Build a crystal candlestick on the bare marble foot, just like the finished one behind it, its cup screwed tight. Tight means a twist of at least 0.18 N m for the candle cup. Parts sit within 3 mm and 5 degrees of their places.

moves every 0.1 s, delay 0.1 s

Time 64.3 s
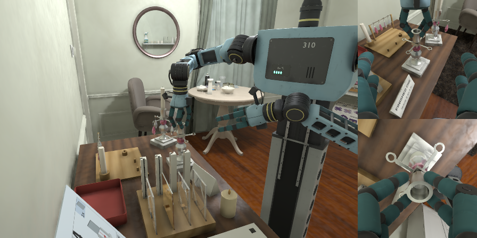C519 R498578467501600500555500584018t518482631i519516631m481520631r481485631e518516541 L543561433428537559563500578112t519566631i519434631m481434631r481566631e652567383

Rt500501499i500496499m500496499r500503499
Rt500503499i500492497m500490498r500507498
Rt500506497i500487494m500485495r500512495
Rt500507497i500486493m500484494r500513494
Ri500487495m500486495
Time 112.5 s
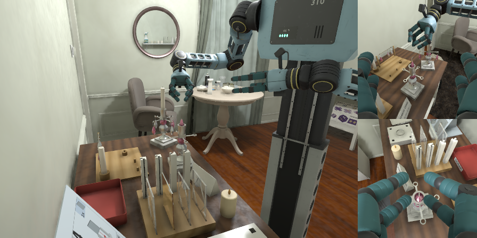C519 R500550472514565425402500482016t519482629i519514629m481515629r481486629e560514544 L553527431425517563564500577112t519566631i519434631m481434631r481566631e667530377

R499504497517457512500t500497502i500506503m500506503r500494503
R499505497516454515500
R500505498514453516500i500508502
R500505498511452516500e446471495
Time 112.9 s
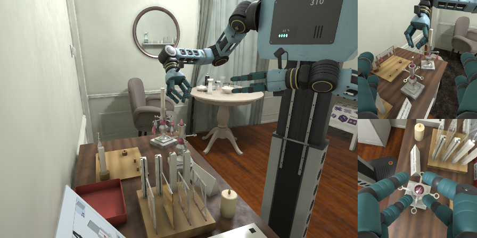C519 R500551471532578446418495444019t519481631i519516630m481517630r481484630e545510545 L552528431425518563564500577112t519566631i519434631m481434631r481566631e667530377

R501505498510451516500r500498500
R501505497508451516500m500501500
R501506498506451515500
R501506498504450514500
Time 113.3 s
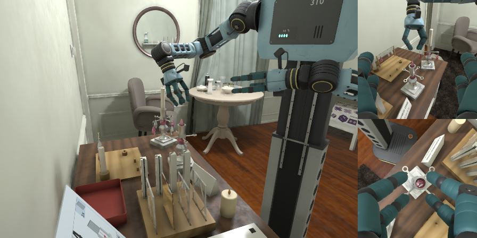C519 R500554471539589476461492408024t519480631i519520631m481520631r481480631e528500542 L552528430425518563564500577112t519566631i519434631m481434631r481566631e667530377

R502506498502450513500
R502506498501449513500e471468487
R503506498500449511500e474466488
R503506499499449510500e482480489
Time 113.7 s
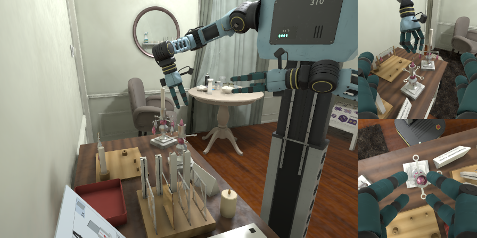C519 R499556471531595500518494402024t519480631i519520631m481520631r481480631e517491538 L552528430425518563564500577112t519566631i519434631m481434631r481566631e667530377

R502506499498449508500e490495491
R502506499498449507500e496506494
R502506499498449505500e498509495
R503507499498449504500
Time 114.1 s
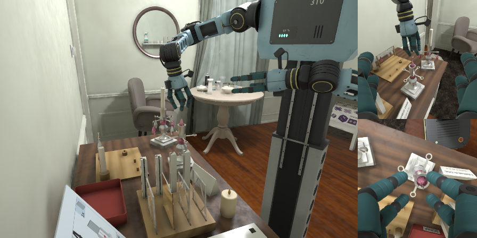C519 R499559471516598514574497433024t519480631i519520631m481520631r481480631e512487534 L552528430425518563564500577112t519566631i519434631m481434631r481566631e667530377

R503506499498450503500
R502506499499455502500
R502504499499462501500
R502503499500472500500
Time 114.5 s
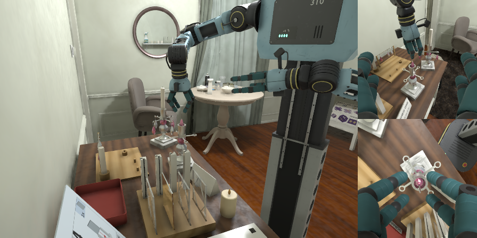C519 R499561471504598517598499482024t519480631i519520631m481520631r481480631e511488534 L552528430425518563564500577112t519566631i519434631m481434631r481566631e667530377

R502502500500480500500
hold
R501500500
hold
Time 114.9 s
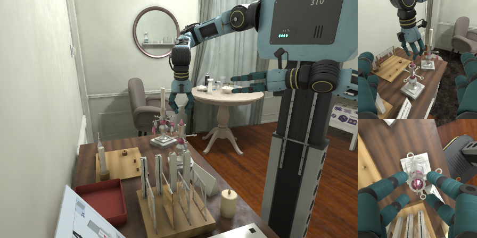C519 R500562471501598518600499503024t519480631i519520631m481520631r481480631e511488533 L552528430425517563564500577112t519566631i519434631m481434631r481566631e667530377

hold
hold
R501509501
R502519502501500501500
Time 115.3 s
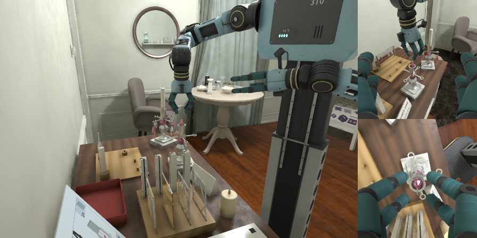C519 R499563470500598518600499504024t519480631i519520631m481520631r481480631e511489533 L552528430425517563564500577112t519566631i519434631m481434631r481566631e667530377

R502526503
R502526504
R501522504
R501517503
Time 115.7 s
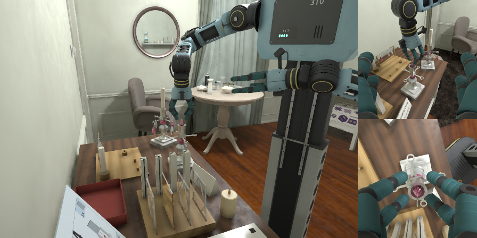C519 R499571472500598519600499504024t519480631i519520631m481520631r481480631e513494533 L552528430425518563564500577112t519566631i519434631m481434631r481566631e667530377

R502510501
R502505500
hold
hold
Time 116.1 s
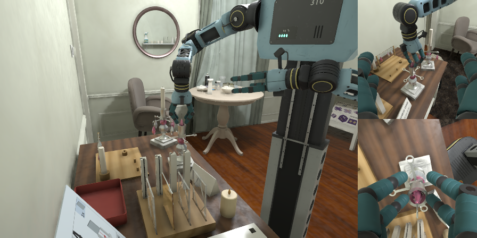C519 R500574472500598519600499504024t519480631i519520631m481520631r481480631e514496533 L552528430425518563564500577112t519566631i519434631m481434631r481566631e667530377

hold
Rt500505500i500495500m500494500r500505500
hold
Rt500505500r500505500
Rt500505500i500495500m500494500r500505500
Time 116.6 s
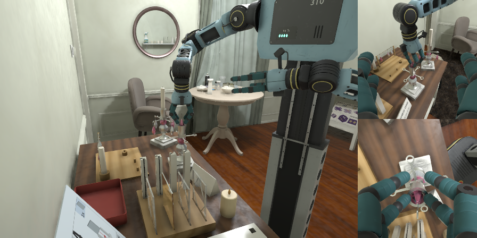C519 R499574472500598519600500504017t519484631i519516631m481516631r481483631e514496533 L552528430425517563564500577112t519566631i519434631m481434631r481566631e667530377

Rt500505500i500495500m500494500r500505500
Rt500505500m500494500r500505500
Rt500505500i500495500m500500499r500501500
Rt500505500i500495500m500500499r500500499
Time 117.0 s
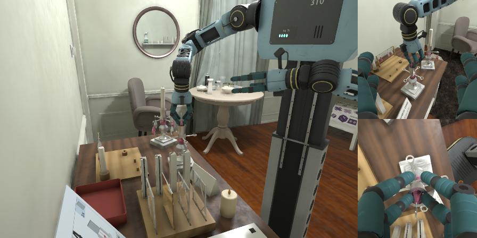C519 R500574472500598519600500504005t519490631i519511631m481513632r481486632e514496533 L552528430425517563564500577112t519566631i519434631m481434631r481566631e667530377

Rt500505500i500495500r500500499
Rt500504500i500495500
Rt500501499i500498499m500496499r500504499
Rt500503498i500495497m500492497r500508497
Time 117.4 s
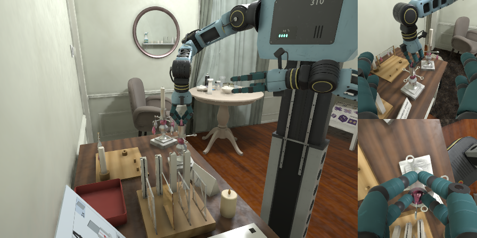C519 R499574472500598519600500504000t519494632i519508631m481513631r481485631e514496533 L552528430425518563564500577112t519566631i519434631m481434631r481566631e667530377

Rt500502498i500496498m500494498r500507498
Rr500506498
Rt500502499
hold
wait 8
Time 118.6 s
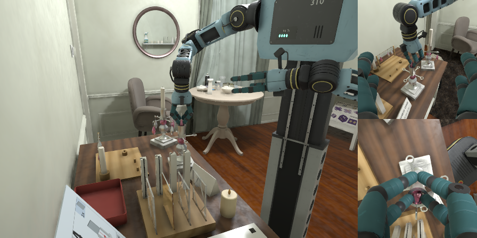C519 R499574472500598519600500504000t519494630i519507631m481512631r481487631e514496533 L552528430425517563564500577112t519566631i519434631m481434631r481566631e667530377

hold
hold
hold
hold
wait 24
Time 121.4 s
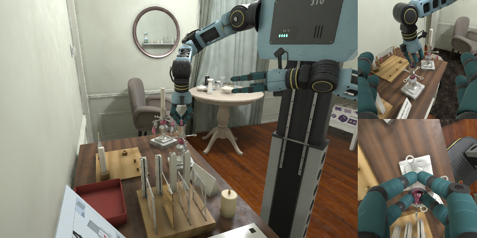C519 R499574472500598519600500504000t519494630i519507631m481512631r481487631e514496533 L552528430425517563564500577112t519566631i519434631m481434631r481566631e667530377

hold
hold
hold
hold
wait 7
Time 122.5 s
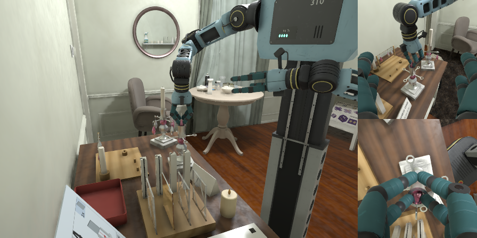C519 R499574472500598519600500504000t519494630i519507631m481512631r481487631e514496533 L552528430425517563564500577112t519566631i519434631m481434631r481566631e667530377

hold
hold
hold
hold
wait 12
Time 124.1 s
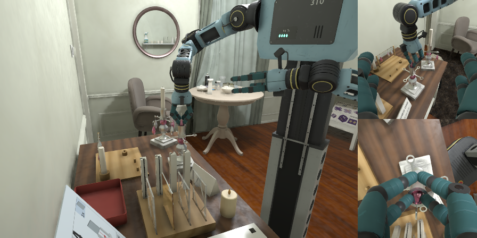C519 R499574472500598519600500504000t519494630i519507631m481512631r481487631e514496533 L552528430425517563564500577112t519566631i519434631m481434631r481566631e667530377

hold
hold
hold
hold
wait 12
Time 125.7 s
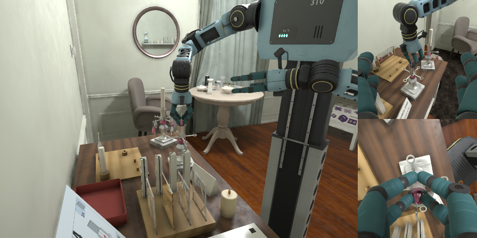C519 R499574472500598519600500504000t519494630i519507631m481512631r481487631e514496533 L552528430425517563564500577112t519566631i519434631m481434631r481566631e667530377

hold
hold
hold
hold
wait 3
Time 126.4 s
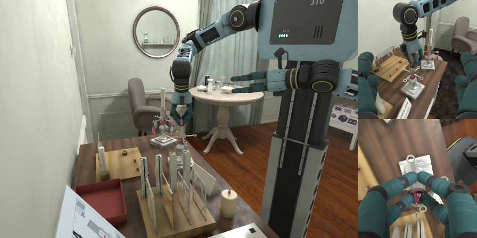C519 R499574472500598519600500504000t519494630i519507631m481512631r481487631e514496533 L552528430425517563564500577112t519566631i519434631m481434631r481566631e667530377

hold
hold
hold
hold
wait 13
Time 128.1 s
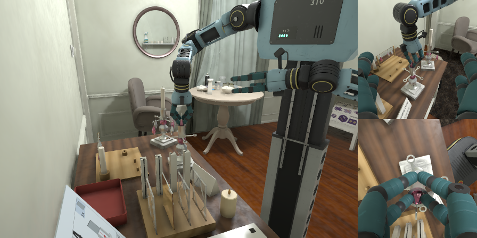C519 R499574472500598519600500504000t519494630i519507631m481512631r481487631e514496533 L552528430425517563564500577112t519566631i519434631m481434631r481566631e667530377

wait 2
R501489501
R501479500
R500471498
R498470492500499500500
R493477478501497500500
